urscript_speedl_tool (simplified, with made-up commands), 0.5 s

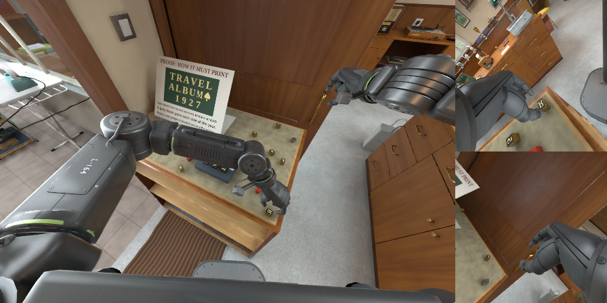R 288 225 397, 2 88 47, 4 -47 88, 19, tips 12 17 104, 12 61 105, 6 36 63, -9 34 55, -18 32 50. L 135 474 170, 0 100 -1, -85 0 53, 18, tips 12 -18 104, 13 -61 105, 5 -36 63, -8 -34 55, -18 -33 50. Base. Camera 539, 0 76 65, 100 0 0

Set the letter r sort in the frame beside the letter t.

right: speedl(in_tool([0.000, 0.000, 0.000, 0.00, 0.00, 0.00]), a=5)
right: rq_move(195)
right: set_thumb([0.000, 0.000, 0.000])
right: set_index([0.000, 0.000, 0.000])
right: set_middle([0.000, 0.000, 0.000])
right: set_ring([0.000, 0.000, 0.000])
right: set_little([0.000, 0.000, 0.000])
left: speedl(in_tool([-0.002, -0.002, 0.040, -0.01, -0.01, 0.00]), a=5)
left: rq_move(197)
left: set_thumb([0.000, 0.000, 0.000])
left: set_index([0.000, 0.000, 0.000])
left: set_middle([0.000, 0.000, 0.000])
left: set_ring([0.000, 0.000, 0.000])
left: set_little([0.000, 0.000, 0.000])
set_base([0.000, 0.000, 0.000])
